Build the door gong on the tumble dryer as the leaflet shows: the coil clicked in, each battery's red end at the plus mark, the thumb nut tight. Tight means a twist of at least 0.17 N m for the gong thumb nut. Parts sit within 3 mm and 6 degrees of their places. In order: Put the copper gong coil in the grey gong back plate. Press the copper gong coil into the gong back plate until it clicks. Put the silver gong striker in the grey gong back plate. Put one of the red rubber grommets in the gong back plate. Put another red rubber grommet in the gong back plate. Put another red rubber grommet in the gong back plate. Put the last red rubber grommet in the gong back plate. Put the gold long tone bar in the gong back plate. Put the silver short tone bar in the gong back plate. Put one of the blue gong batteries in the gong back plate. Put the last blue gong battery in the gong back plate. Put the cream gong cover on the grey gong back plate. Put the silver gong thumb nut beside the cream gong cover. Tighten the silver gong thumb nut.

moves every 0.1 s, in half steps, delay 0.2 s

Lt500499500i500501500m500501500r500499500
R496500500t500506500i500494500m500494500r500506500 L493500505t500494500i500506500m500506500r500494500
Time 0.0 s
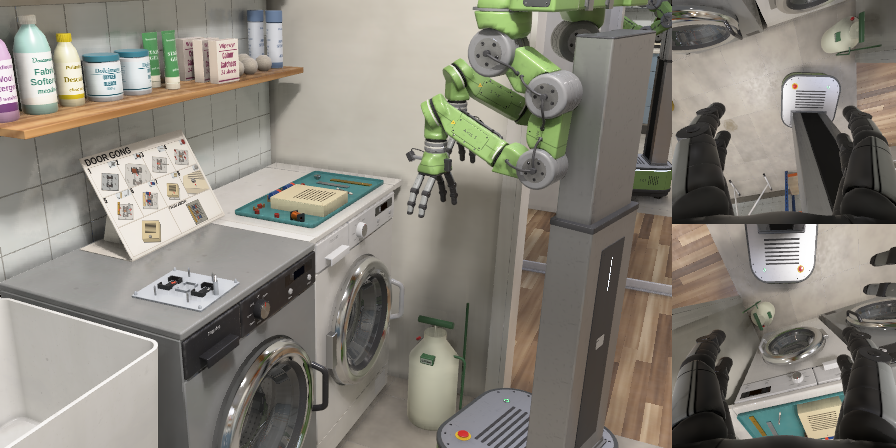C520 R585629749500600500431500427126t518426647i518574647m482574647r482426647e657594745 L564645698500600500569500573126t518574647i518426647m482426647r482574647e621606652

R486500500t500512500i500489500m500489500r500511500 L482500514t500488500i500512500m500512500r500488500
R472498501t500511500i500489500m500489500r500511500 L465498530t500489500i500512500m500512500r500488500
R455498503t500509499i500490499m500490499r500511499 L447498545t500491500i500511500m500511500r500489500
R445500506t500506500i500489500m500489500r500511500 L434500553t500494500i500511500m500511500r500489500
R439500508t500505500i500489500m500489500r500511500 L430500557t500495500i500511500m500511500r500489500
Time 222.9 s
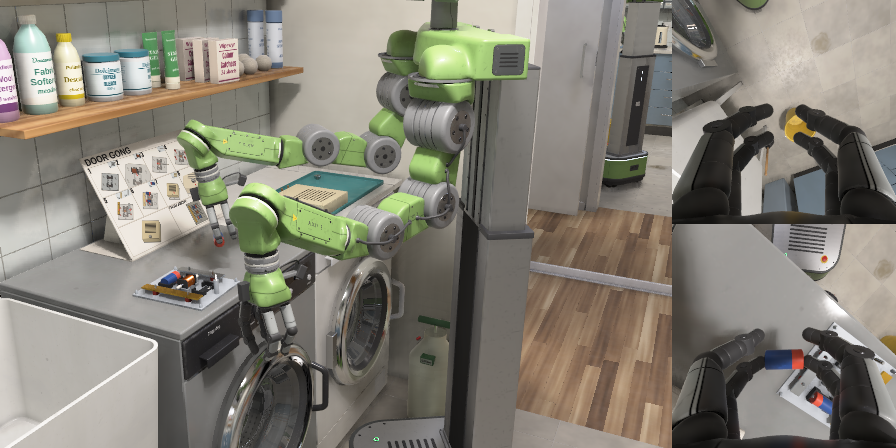C520 R428654666521598506519502402041t518471647i518529646m482530647r482470647e487603690 L470655525505600494563492423024t518520647i518480647m482480646r482520646e519620579

R491510415497544506500e486508462
R492510425497538506500m500485496r500515496
R495508437497532506500r500515496
R495508449498526504500
R496514463498520504500m500484496
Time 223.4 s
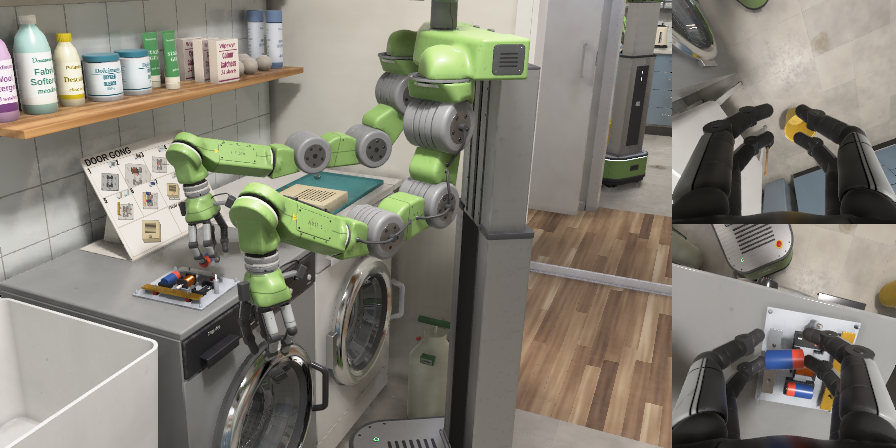C520 R425658641519598498476502403041t518471647i518529646m482530647r482471647e482604678 L470655525505600494563492423024t518520647i518480646m482480646r482520646e519619579

R497522475498514504500
R499530490r500516496
R500532498m500483496
R502520502498500502500
hold
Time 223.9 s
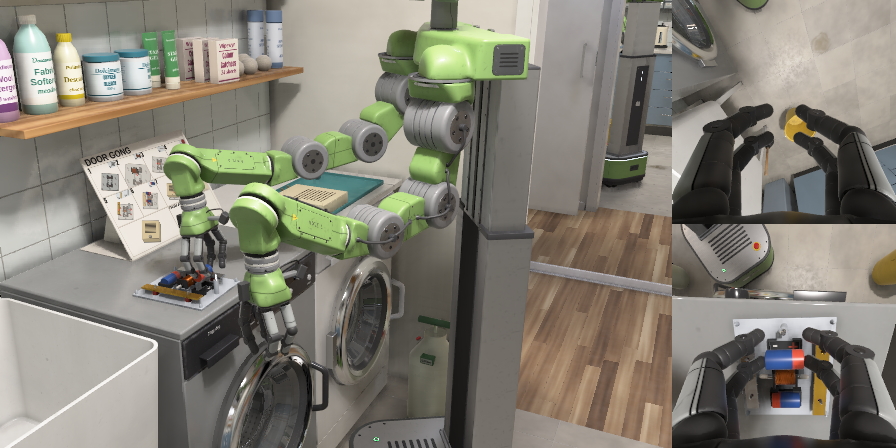C520 R424663631517598495460502408041t518471647i518529646m482530647r482471647e480606674 L470655525505600494563492423024t518520647i518480647m482480646r482520646e519619579

Rm500483495r500516495
Rm500482495
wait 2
Rr500517495
Rm500482495
hold
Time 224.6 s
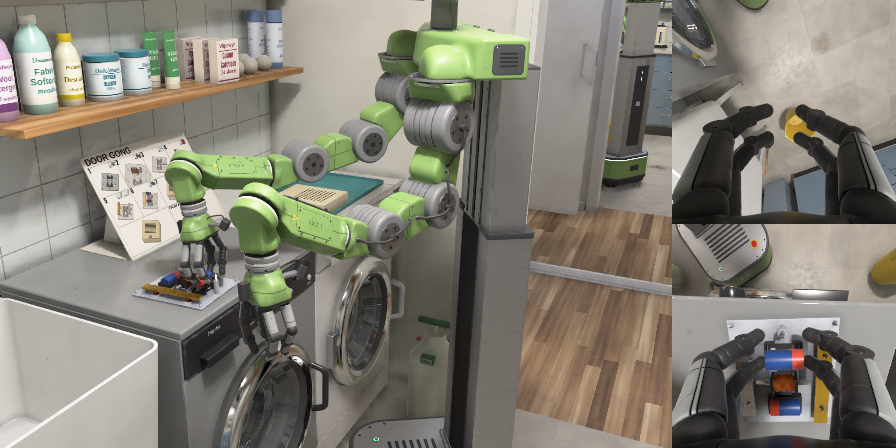C520 R424666631516599494460501408041t518471647i518529646m482530647r482470646e481608674 L470655525505600494563492423024t518520647i518480647m482480646r482520646e519619579

Rm500481495
hold
Rr500518496
R504498504
R503496506
Rm500480495r500518495
hold
Rm500480494
Rr500519495
R504498504496500502500
R504500504492500503500
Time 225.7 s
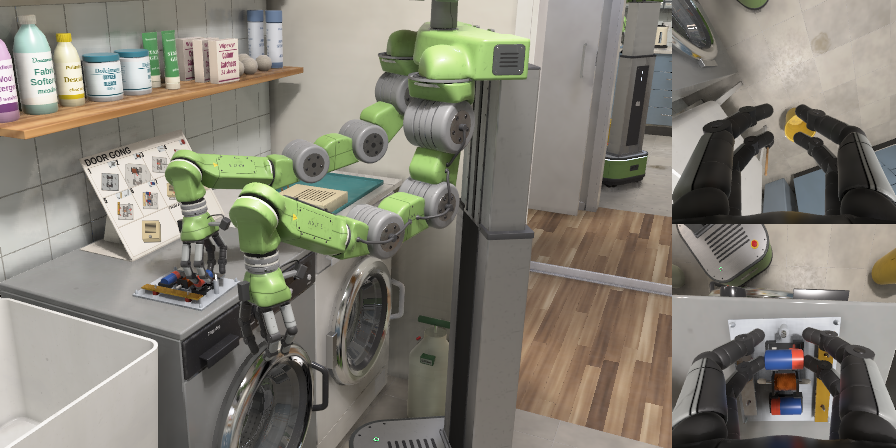C520 R424666631516599494460501408041t518471647i518529646m482529647r482470647e481608674 L470655525505600494563492423024t518520647i518480647m482480646r482520646e519619579

R505500507489500505500m500480494
R505500507487500507500
R505500507487500505500r500520494
R505500507487500505500m500479494
R504502504490500503500
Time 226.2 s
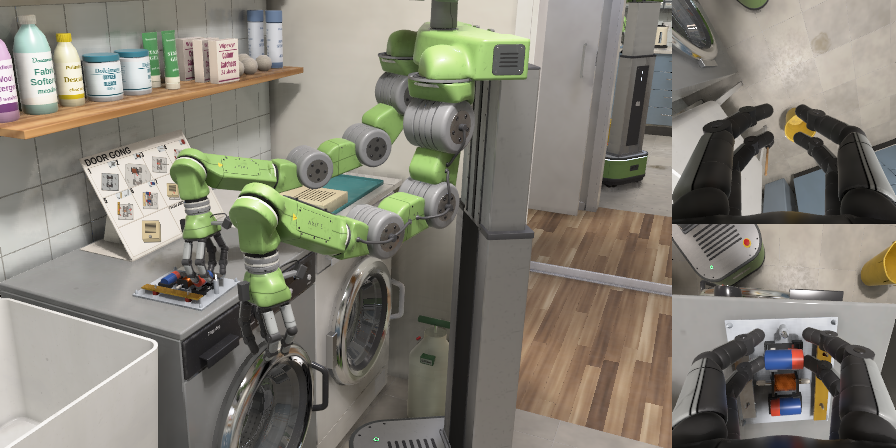C520 R424666631512598487460493408041t518471647i518529646m482529647r482470647e484614678 L470655525505600494563492423024t518520647i518480647m482480646r482520646e519619579

R504508504
R502508502
R502504502r500521494
R504500504
R505498509
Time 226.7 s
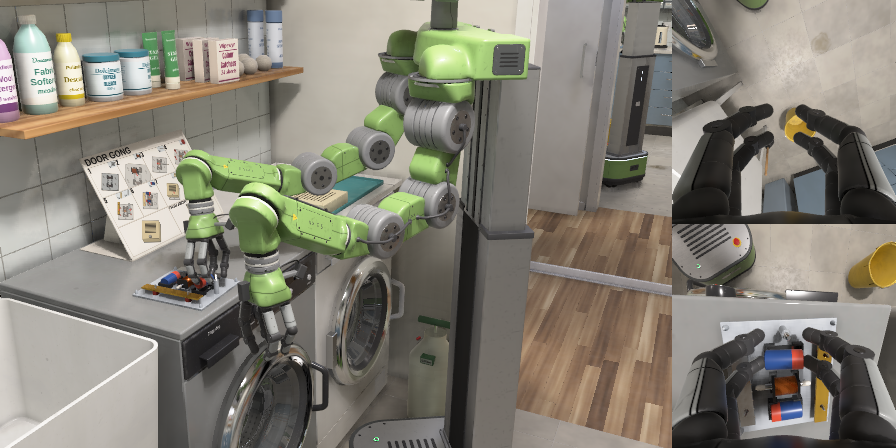C520 R424668632511597480461486409041t518471647i518529646m482529647r482470647e486618680 L470655525505600494563492423024t518520647i518480647m482480646r482520646e519619579

hold
Rm500478494
R502500502504500498500
R500502498515502496500
R500502496519502494500r500522493
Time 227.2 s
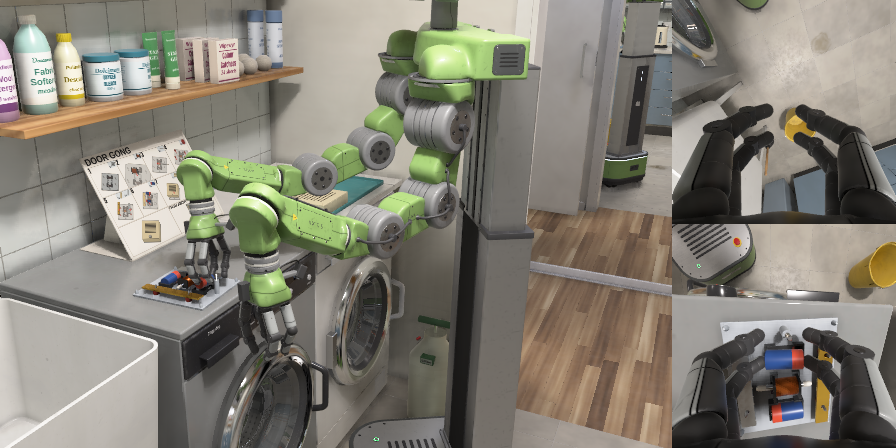C520 R425668632511597480461486409041t518471647i518529646m482529647r482470647e486619681 L470655525505600494563492423024t518520647i518480646m482480646r482520646e519619579

R500504498513500495500m500478493
R502506500506500497500
R502506502504500498500
R504504502504500498500m500477493
hold
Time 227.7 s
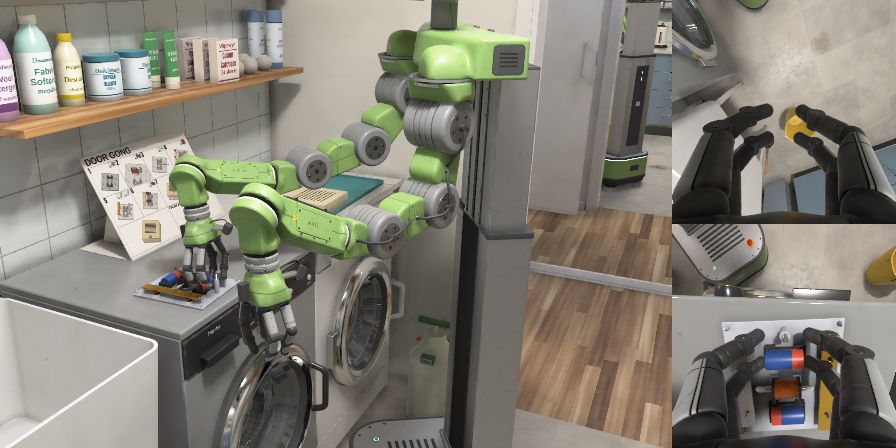C520 R424670632515598491460497408041t518471647i518529646m482529647r482471647e482613676 L470655525505600494563492423024t518520647i518480647m482480646r482520646e519619579

hold
hold
Rt500497500i500503500m500480494r500519494
Rt500491500i500509500m500486495r500513496
Rt500490500i500511500m500490496r500509496
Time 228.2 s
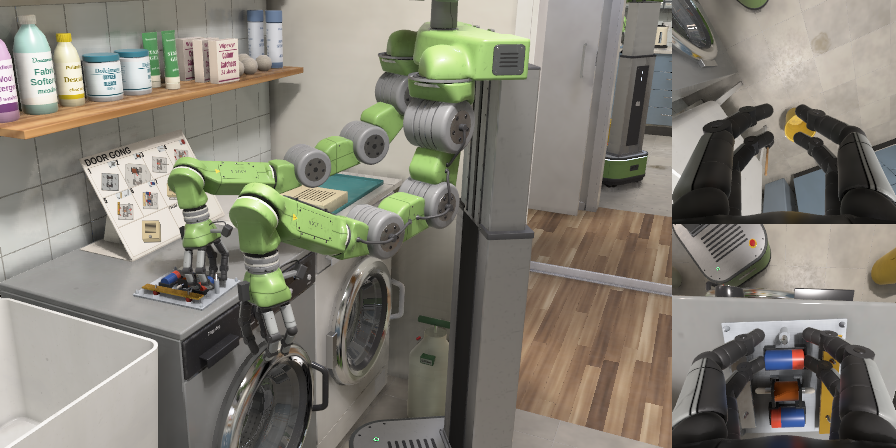C520 R424670632516598493460499408041t518471647i518529646m482530647r482471646e482612675 L470655525505600494563492423024t518520647i518480646m482480646r482520646e519619579

Rm500491496r500507497
R502498502m500493497r500505498
Rm500494498r500504499
Rm500496499r500502499
Rm500498500r500501500
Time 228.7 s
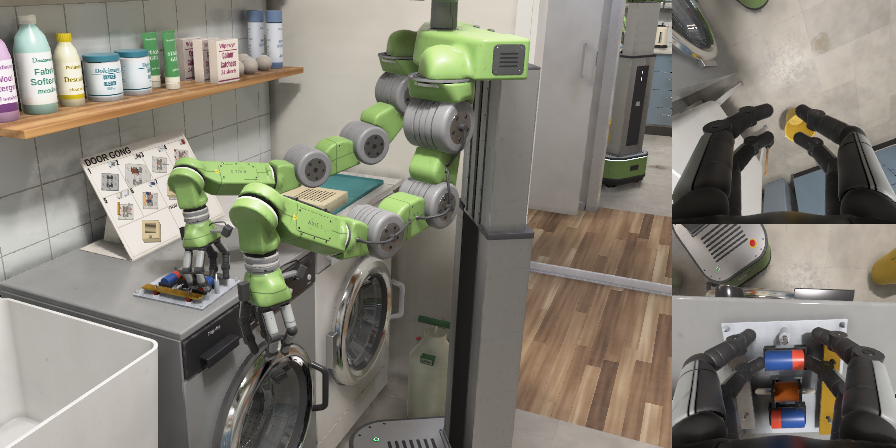C520 R424671632516598492460499408062t518461647i518539646m482530645r482470645e482612675 L470655525505600494563492423024t518520647i518480647m482480646r482520646e519619579

Rm500500501r500499500
Rm500501501r500498500
Rm500503500r500497500
Rm500504500r500495501
Rm500506501r500494501
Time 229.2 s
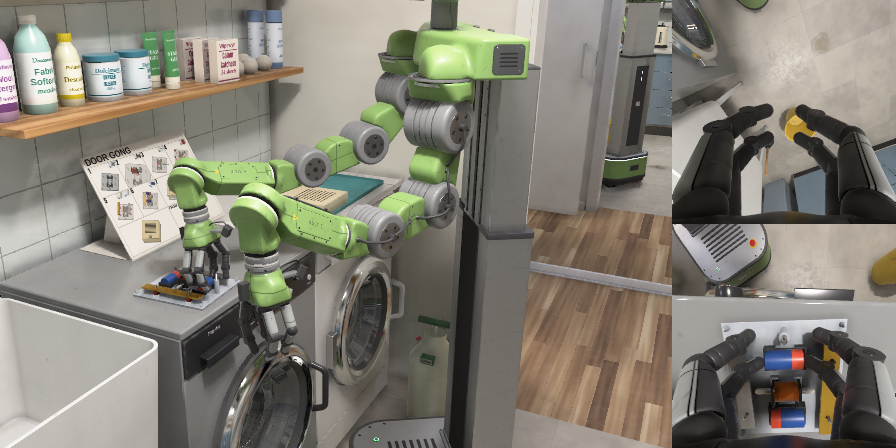C520 R424671632516598492460499408063t518461647i518540646m482532646r482468645e482611675 L470655525505600494563492423024t518520647i518480646m482480646r482520646e519619579

Rm500506501r500495501
hold
Rr500498500
hold
hold
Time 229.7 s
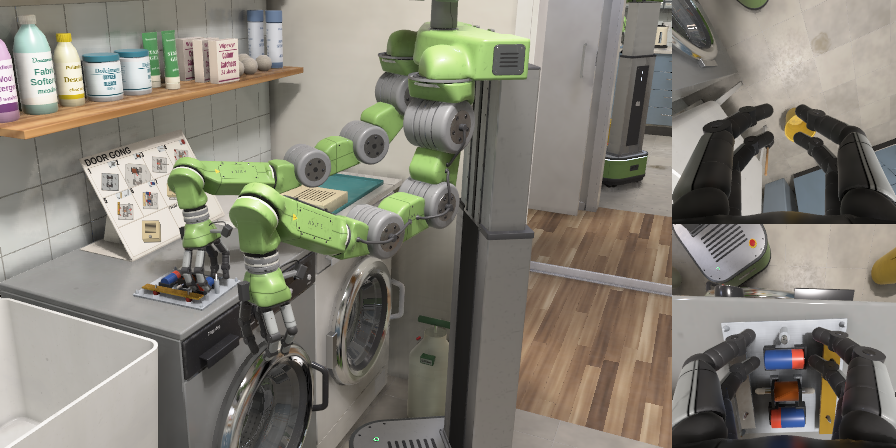C520 R424671632516598493460500408063t518461647i518540646m482539647r482461647e482611675 L470655525505600494563492423024t518520647i518480647m482480646r482520646e519619579

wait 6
R504496502
R502480502
R502464502
R502458504
R504462504
R504476502
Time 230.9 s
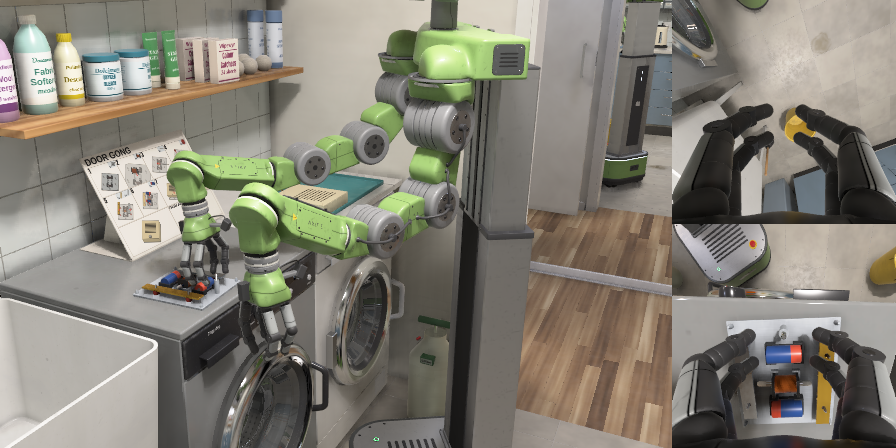C520 R424666631516598492460499408063t518461647i518540646m482539647r482460646e482610675 L470655525505600494563492423024t518520647i518480647m482480646r482520646e519619579

R504490502
hold
hold
hold
R506494505500498502500t500506500i500494500m500494500r500506500 L495498513
R509490507500494502500t500511500i500489500m500489500r500511500 L485498527
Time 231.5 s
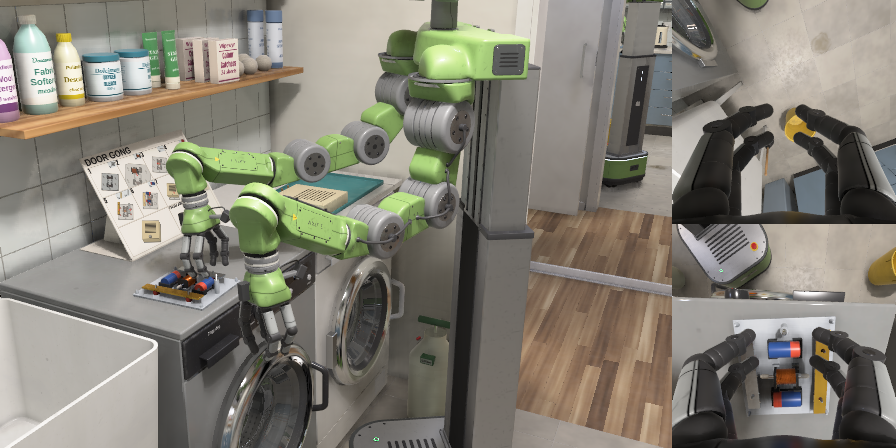C520 R424662632516598492460499408063t518461647i518540646m482539647r482460646e481608675 L470655525505600494563492423024t518520647i518480646m482480646r482520646e519619579

R513484509502490504500t500512500i500488500m500488500r500512500 L473498543500502502500
R515482512502488504500t500512500i500488500m500488500r500512500e506502499 L462498558500504502500e491488527
R519478514501486506500t500505500i500489500m500489500r500511500 L450502573500504502500
R522474516503484508500t500505500i500495500m500495500r500505500 L441502582500504504500
R528476519503480508500t500504500i500495500m500496500r500505500 L440502586502504504500
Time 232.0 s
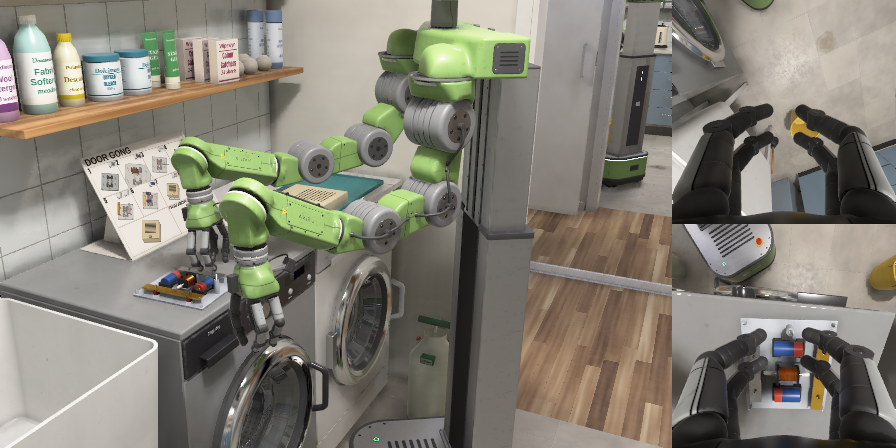C520 R427658633513599494467499406035t518475647i518526646m482526647r482474647e484609676 L462655535504600494562493422024t518520647i518480646m482480646r482520646e518618583

R528476519503478508500t500509498i500490497m500489497r500511497 L438500586502506504500
R530486521503476508500t500502500i500498500m500498500r500502500 L438502586
R528490521503476510500 L438502588502504502500
R528494521503476510500 L440500588502506504500
R530496521503476510500 L440500586
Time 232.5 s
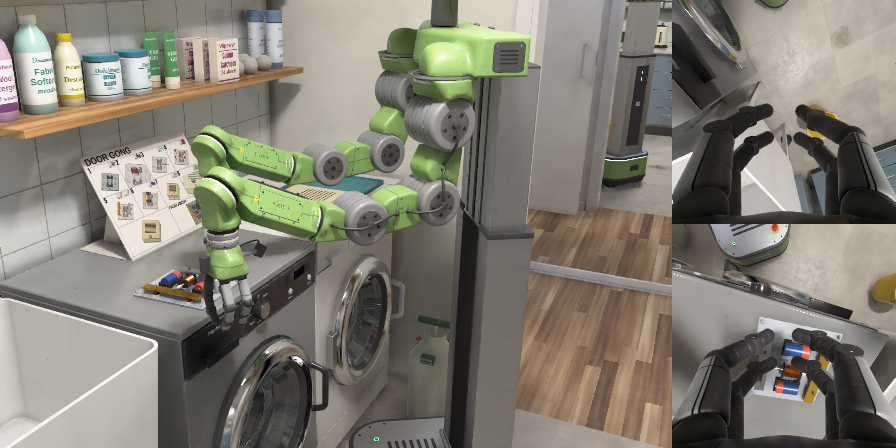C520 R433654638505600498486499401019t518482646i518517645m482517646r482483646e492612679 L445656557502600494559494420024t518520647i518480646m482480646r482520646e512617592

R530496521501478508500 L440502586502504504500
R528496523501478508500 L438502586502506504500
R528496523501476510500 L438502588502506504500
R530498521499476510500 L440502588502504504500
R530498521499478510500 L440500586502504504500
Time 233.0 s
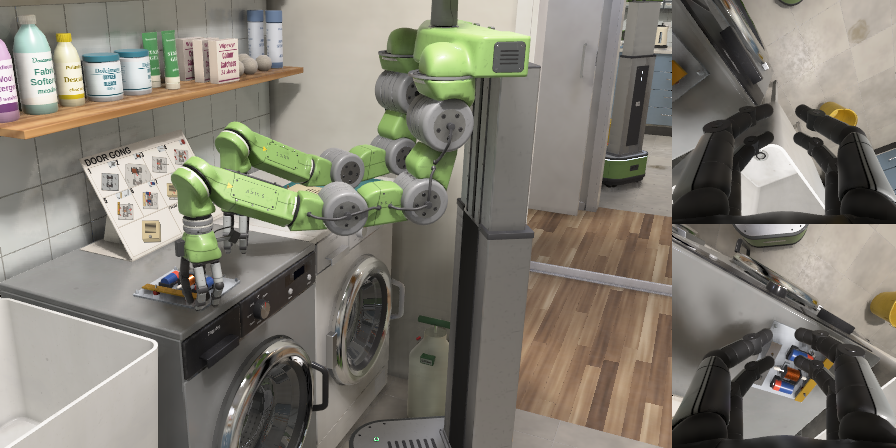C520 R440653644495600499508499400024t518480647i518520646m482519647r482480646e503616684 L428657580500600495555496417024t518520647i518480647m482480646r482520646e503615600

R528498521499478510500 L440500586499504506500
R528500521499478510500 L441500584499504506500
R528504521499478508500e519514512 L443502580502506504500e456460534
R526510519497478508500 L448500573
R522516516497480508500 L455500564502504504500
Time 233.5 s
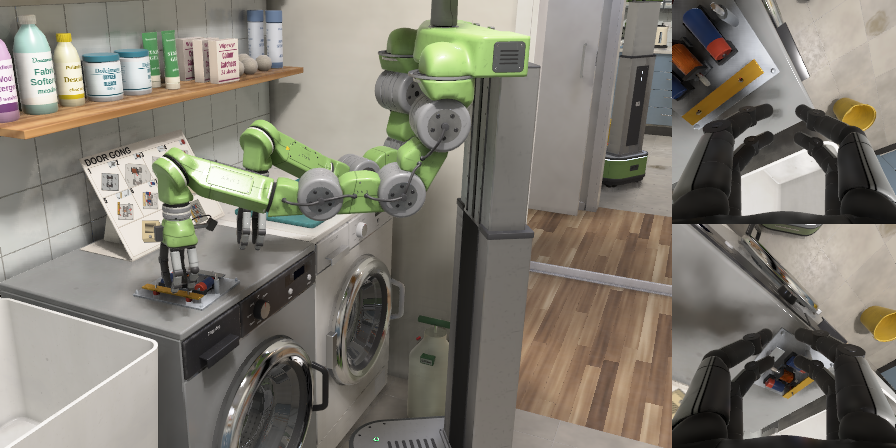C520 R447653649486599495529500404024t518480647i518520646m482519647r482480646e513622691 L412658603497600495552498415024t518520647i518480646m482480646r482520646e491610609

R520520516497484506500 L462500554
R519516514497486506500 L469498545502502504500
R517514512497488506500 L476498536502502504500
R515514510500490504500 L481500526
R511510507500492502500 L486500519500502502500
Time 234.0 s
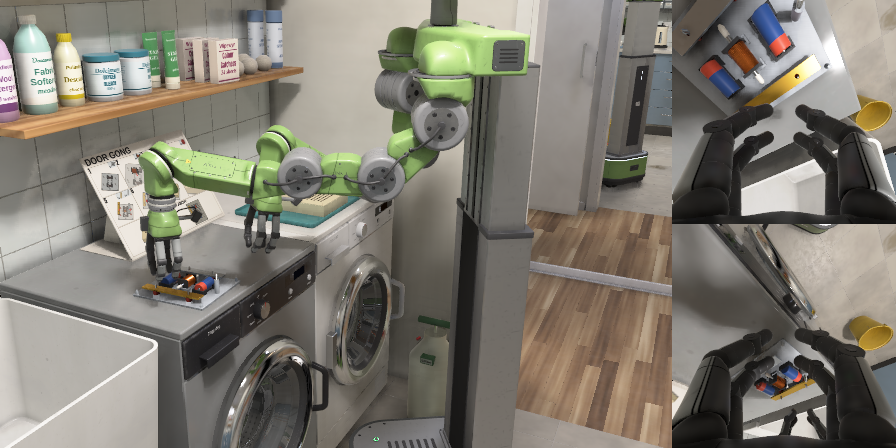C520 R452657653480598490544500410024t518480647i518520646m482519647r482480646e522629697 L401659618495600496550499413024t518520647i518480646m482480646r482520646e481600616

R508506505498494502500 L491498513500502502500
R506504503 L495498510
L502498504
hold
R502498500
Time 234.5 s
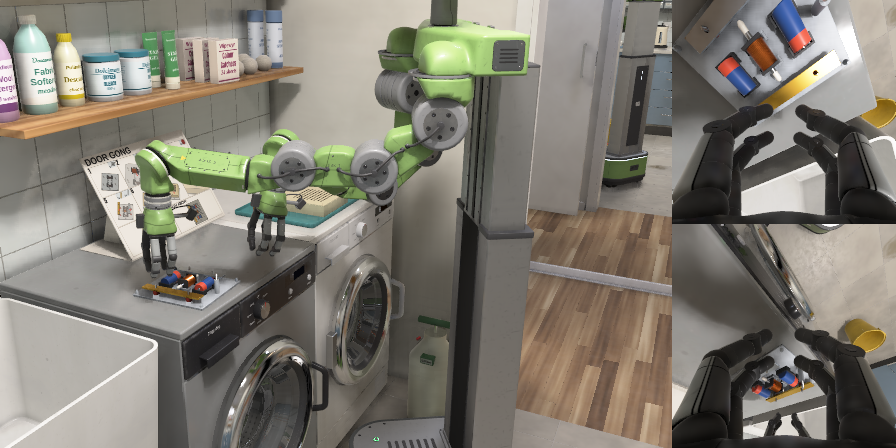C520 R454659654479597488549499413024t518480647i518520646m482519647r482480646e526632699 L397659622494600496549500413024t518520647i518480646m482480646r482520646e478596619

hold
hold
L504496500
R500500498
hold
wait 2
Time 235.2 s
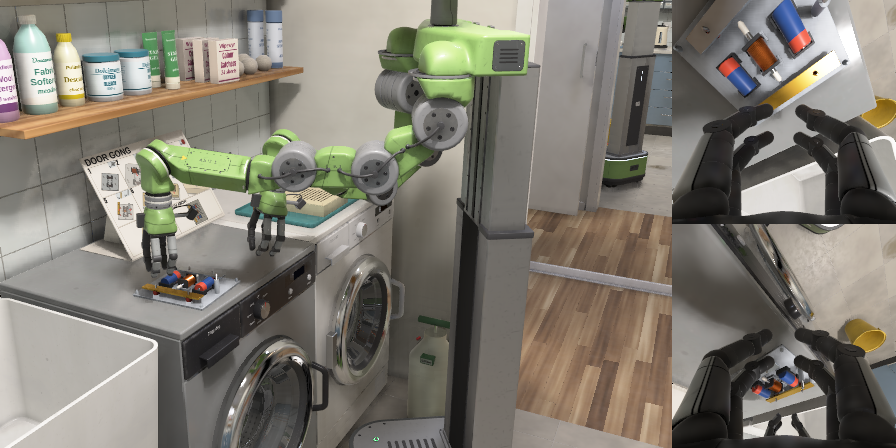C520 R454659654479597488549499413024t518480647i518520646m482519647r482480646e525632699 L397659623494600496549500413024t518520647i518480646m482480646r482520646e478597619

B500499498
B500498491
B500496481
B500493471
B500490462
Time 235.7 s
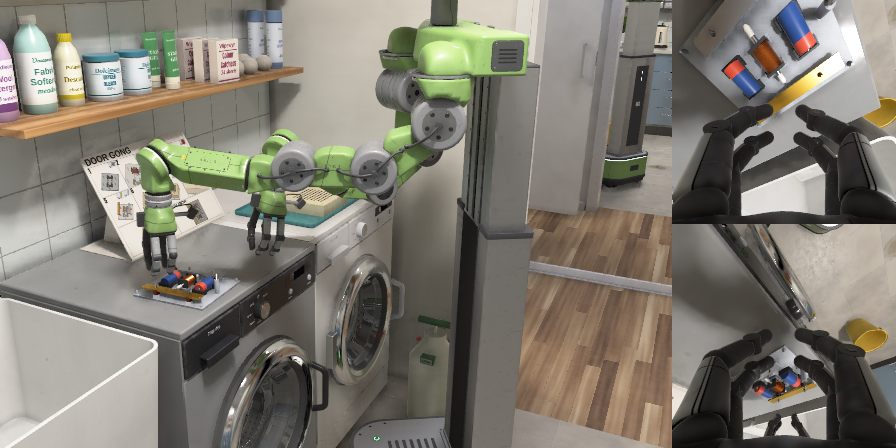C520 R453659656479597488547500412024t518480647i518520646m482519647r482480646e526632700 L397659626494600497547500412024t518520647i518480646m482480646r482520646e478597620

B500488453
B500487445
B500485438
R504498500 B500483431
B500482426
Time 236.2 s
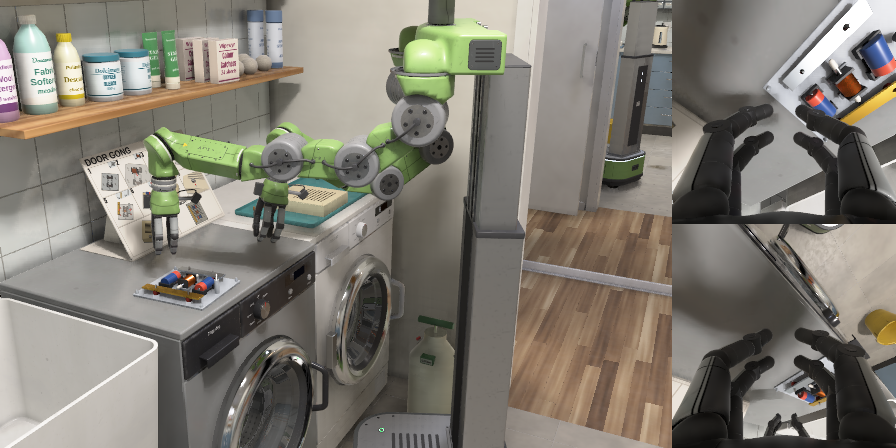C520 R453659682477597492532499405024t518480647i518520646m482519647r482480646e531632711 L392659661494600498532500405024t518520647i518480646m482480646r482520646e472597640

B500481422
B499480420
B499480418
B500480419
B500481420
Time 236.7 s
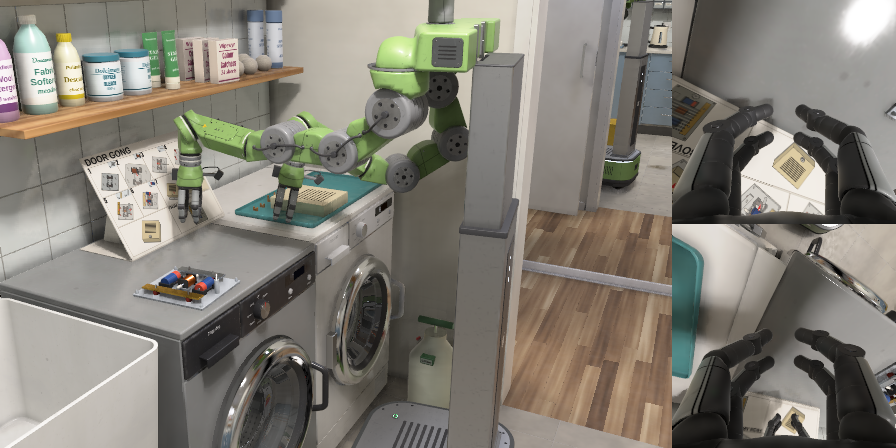C520 R463659724476597498504499400024t518480647i518520646m482519647r482480646e546632730 L398659721493600499504500400024t518520647i518480646m482480646r482520646e469597677

B499481422
B499482426
B500483431
B500485436
B500486443
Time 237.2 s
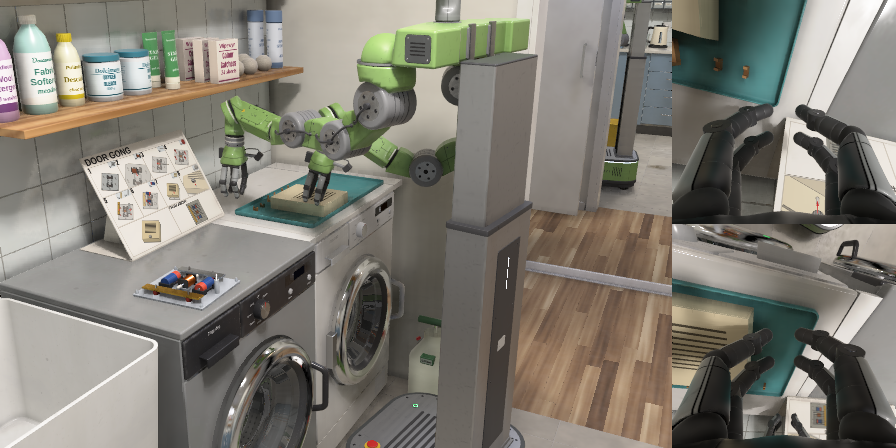C520 R484659762476597505475499403024t518480647i518520646m482519647r482480646e566632744 L422659778493600501475500403024t518520647i518480646m482480646r482520646e477597716

B500488451
B500490461
B500493470
B500495479
B500498489
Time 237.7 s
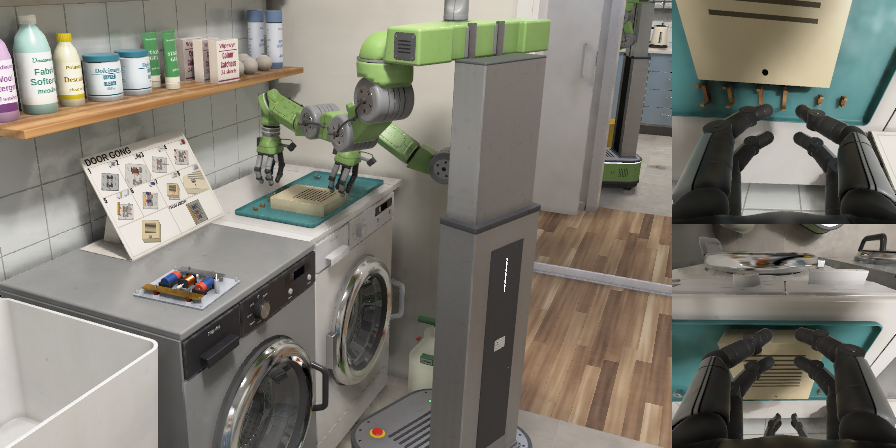C520 R504659782478597509458499409024t518480647i518520646m482519647r482480646e581632750 L445659810494600502458499409024t518520647i518480646m482480646r482520646e489597740

hold
hold
hold
hold
hold
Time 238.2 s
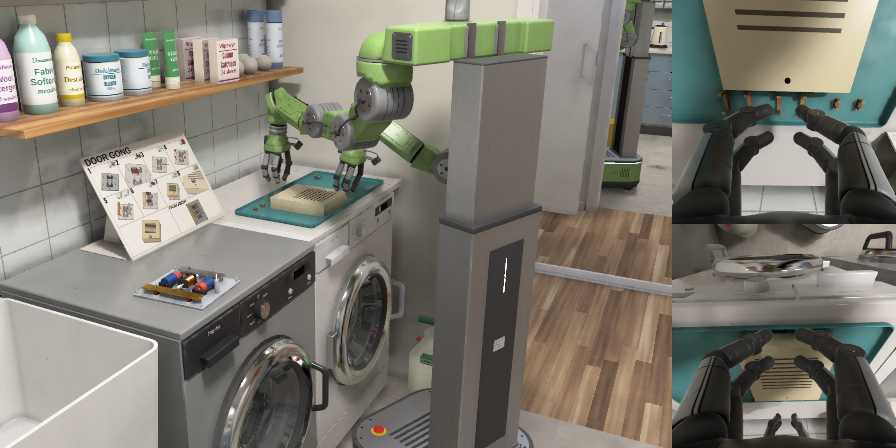C520 R507659785478597510455499411024t518480647i518520646m482519647r482480646e584632751 L449659814494600503455500411024t518520647i518480646m482480646r482520646e491597745

Re492510503 Le498510502
R502506498 L502504496
R502514496 L501510494
R502516496 L500510496
R502518496502500500500 L503512494
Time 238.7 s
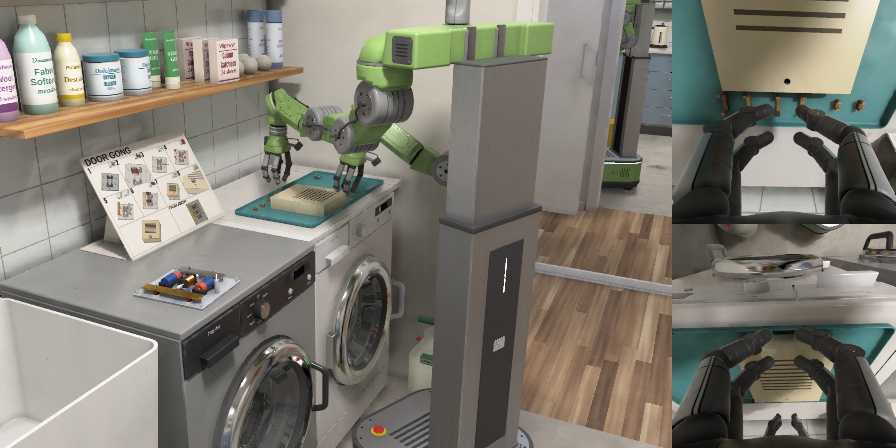C520 R507660785478597510455499411024t518480647i518520646m482519647r482480646e584633751 L449659814494600503455500411024t518520647i518480646m482480646r482520646e491599744

hold
L502500496
hold
hold
hold
hold
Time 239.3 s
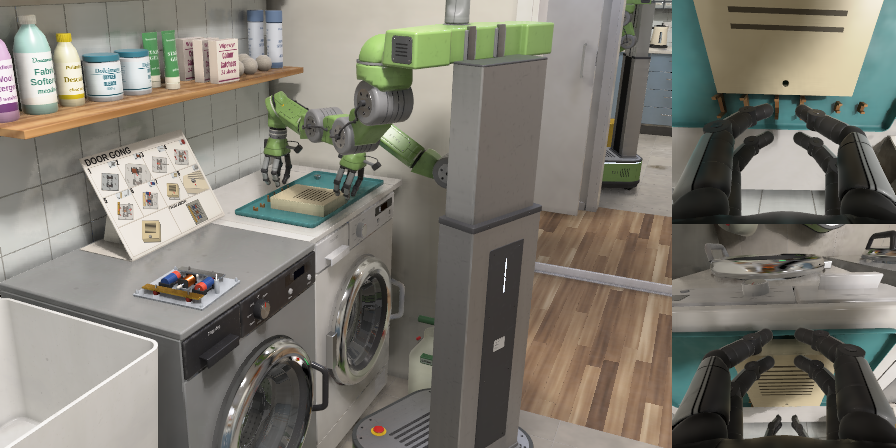C520 R507663784478597511455500411024t518480647i518520646m482519647r482480646e585635750 L449661813494600503455500411024t518520647i518480646m482480646r482520646e491600744

hold
R498508500 L500508498
R494518499 L500520498
R496526498500500498500 L500526498
R500528498 L500528498
R502528498 L500526498
R500522498 L502520496
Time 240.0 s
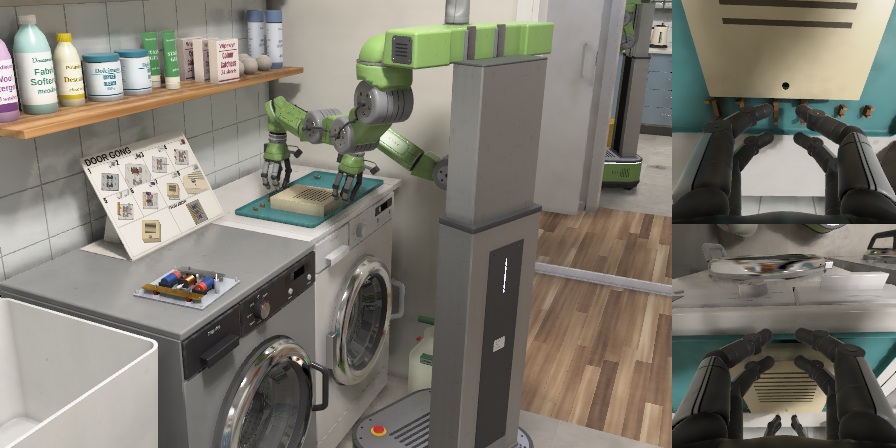C520 R506667784479597511455500411024t518480647i518520646m482519647r482480646e585636750 L449666813494600503455500411024t518520647i518480646m482480646r482520646e491601744

R498512500 L505510494
R496504502 L509502495
R496498504 L509498495
R496498504 L509498495
R494498503 L509498495
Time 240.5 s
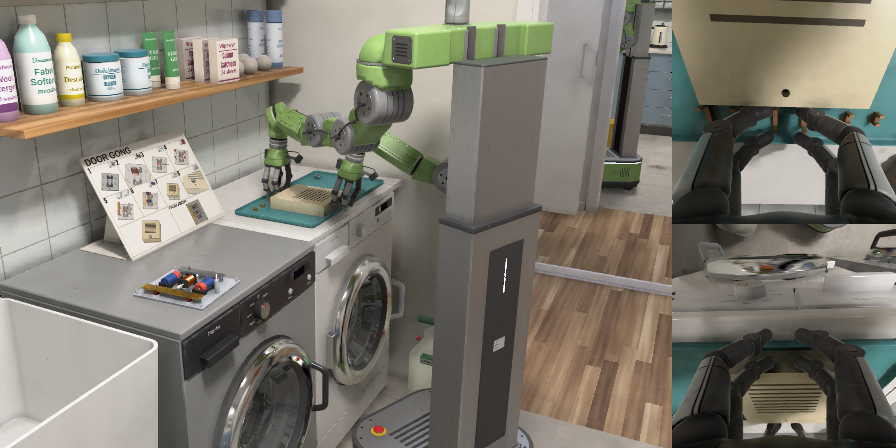C520 R505671785479597511455500411024t518480647i518520646m482519647r482480646e585638750 L449670813494600503455500411024t518520647i518480647m482480646r482520646e492603744

R494498503m500501500 L511500493
hold
hold
Lt501501500
hold
R494496503r500499501 L511502495
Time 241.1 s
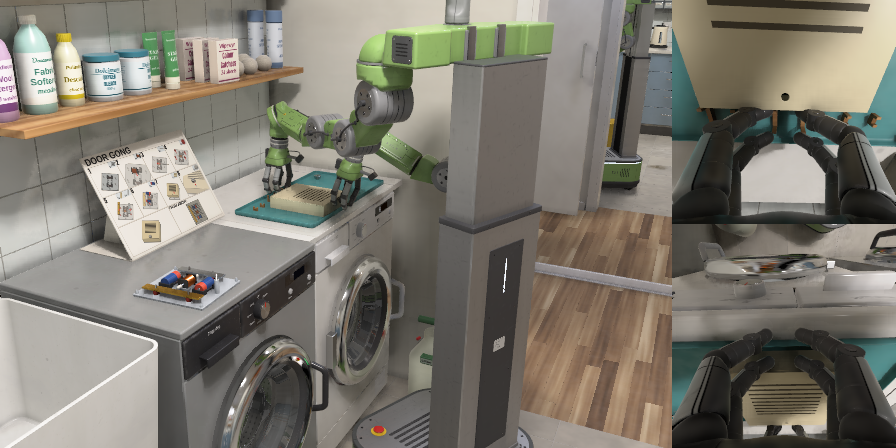C520 R505672785479597511455500411024t518480647i518520646m482520646r482480646e584638750 L450669812493600503456500410024t518520646i518480647m482480646r482520646e492604743

R494486503 L511494495500502498500
R494474503500500500500 L509482495
R494456501 L509466495498502496500
R496442504500500500500 L511452495
R496432504500500500500 L511442493496500496500t502501500i500501500
R497432508500496500500r500498501 L509442493496498498500
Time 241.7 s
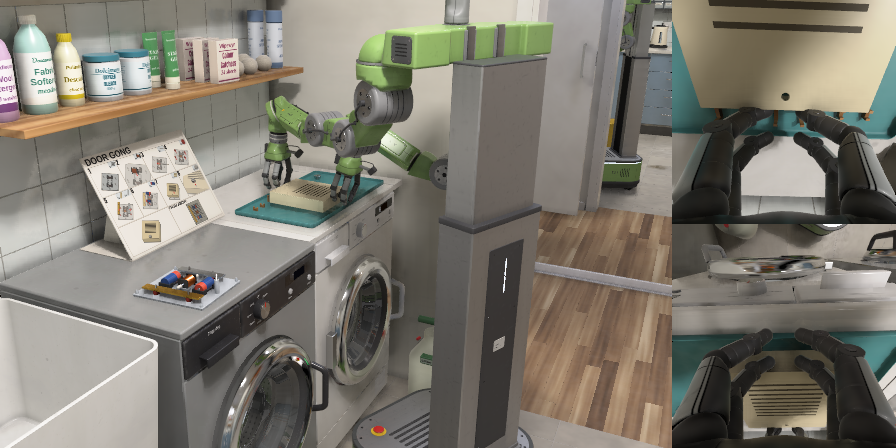C520 R504668785480598510455500411024t518480647i518520646m482520646r482481646e583636751 L450665812494600504455501411024t518520646i518480647m482480646r482520646e492603743

R504450519500486500500 L508462485498488496500
R511472531500476498500m500501501 L507484477498476496500
R512486538500470498500 L507500473496470496500t501500501
R512490541500468500500 L507502473498470496500
R512492541502468500500 L511504471498470496500
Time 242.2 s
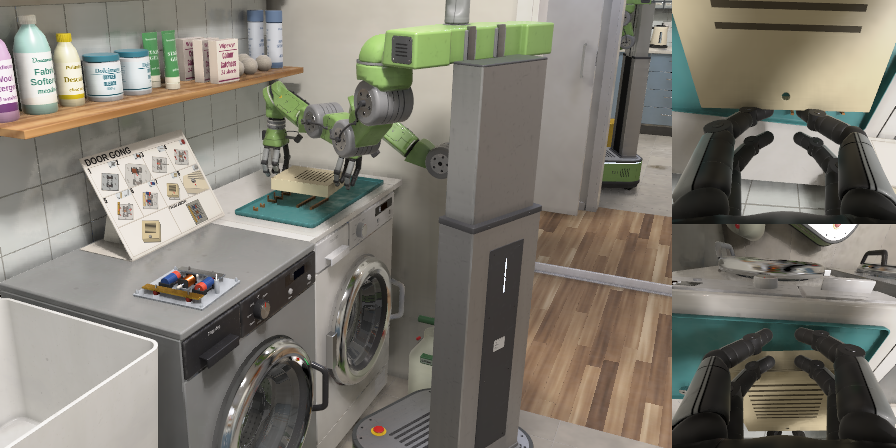C520 R507655789482598506466500406024t518480647i518520646m482520647r482481647e580629754 L449653809496600502467501406024t519521646i518481647m482480646r482520646e491596742

R510492539502470500500 L513502471498470496500i500499500
R506492537500470500500m500501500r500497500 L515502471498470496500t501500500
R504492539500468500500 L515502471498468496500
R502494538502468500500 L517504472500468496500e508518483
R500494536502470500500 L519504472500470496500i500501500e508526483
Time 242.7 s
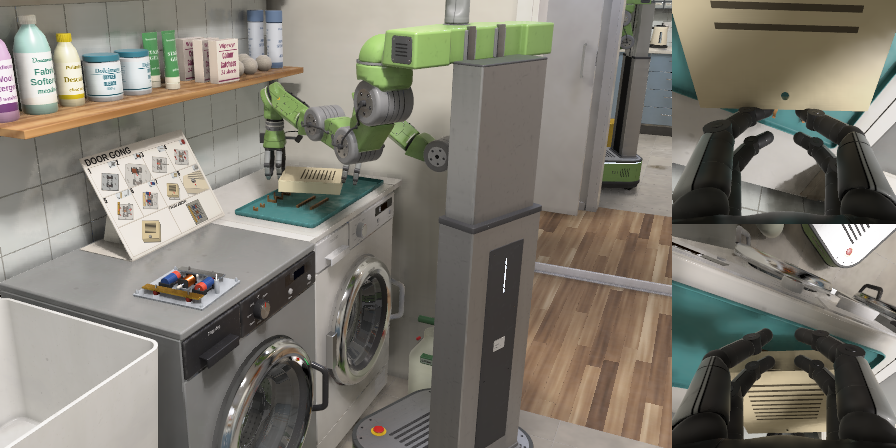C520 R510655798483599501491500400024t518480647i518520646m482520647r482481647e580625758 L449653803498600501492500400024t519520647i518480647m482480646r482520646e492597737

R499494530500472500500 L521502476501474494500
R497492526500476500500 L520500480500476496500
R496494520502482500500 L520502484500482496500
R497494512502488500500 L517502490500488496500t501501499
R496494504500494500500m500502500 L513500495500494496500
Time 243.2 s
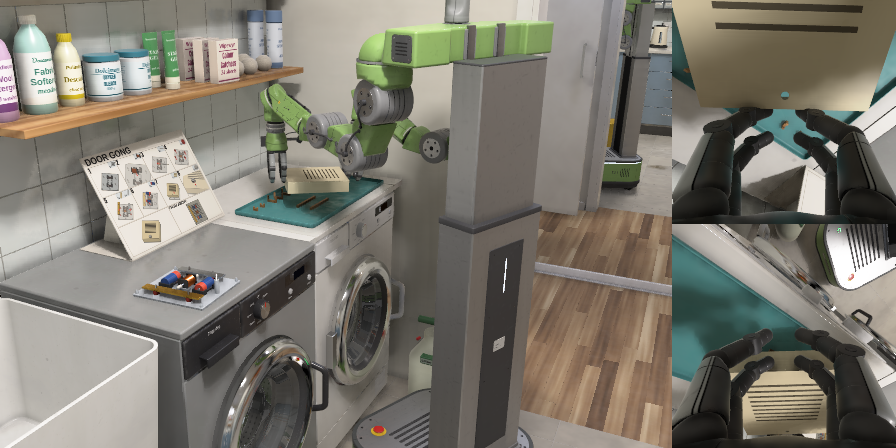C520 R512655809485599496520499402024t518480647i518520646m482520647r482480646e577620764 L452654796500600501520501402024t519520647i518480647m482480646r482520646e494601732

R494494497500498500500r500498501
hold
L510500501
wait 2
Rr500497501 Lt500500501i500500499
B500502502
B500503505
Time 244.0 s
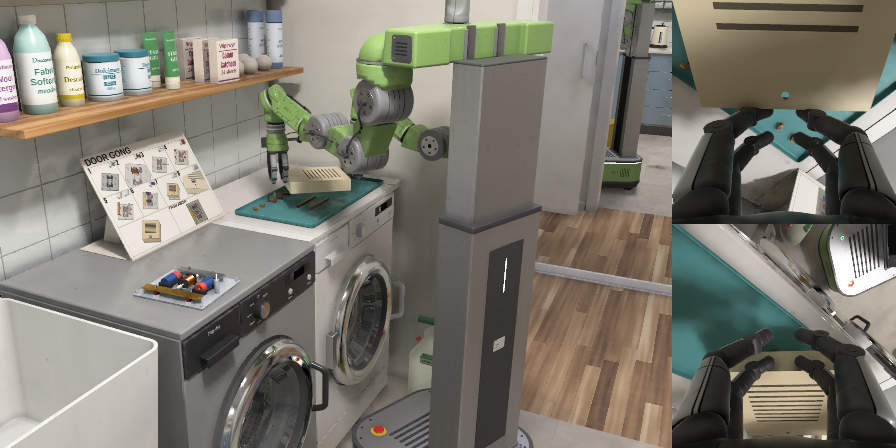C520 R512655810487599496524500403024t518480647i518520646m482520646r482480647e576619766 L452654795502600501524500403024t519520646i518480647m482480646r482520646e494601730

B499505507
Li500501500 B499506509
B499508511
B499509513
B499509514
